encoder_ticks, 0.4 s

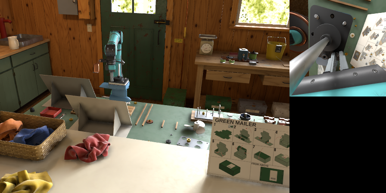R joints -15 -3 96 0 87 80, 605 142 279, 0 0 -100, 91 43 0, 12. Base. Camera 2323 780 967, -89 -20 -41, -22 97 2
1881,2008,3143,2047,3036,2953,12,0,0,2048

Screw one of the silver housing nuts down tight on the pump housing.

1880,2006,3145,2045,3039,3407,7,0,0,2048
